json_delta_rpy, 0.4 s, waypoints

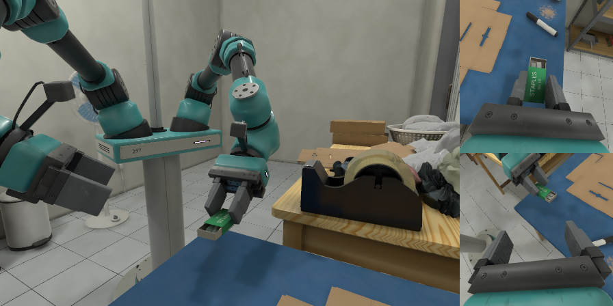R 708 -413 855, 26 81 -53, 95 -31 0, 94. L 780 -245 793, 33 -76 -57, -92 -39 -1, 33. Camera 1101 -493 979, -76 62 -21, 63 77 -1

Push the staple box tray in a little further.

{"right": {"position": {"x": 0.4, "y": 0.7, "z": 0.3}, "rotation": {"roll": 0.0, "pitch": 0.1, "yaw": 0.2}}, "left": {"position": {"x": 5.3, "y": 3.2, "z": -21.4}, "rotation": {"roll": 0.2, "pitch": 0.1, "yaw": 12.2}, "grip": 0.33}}
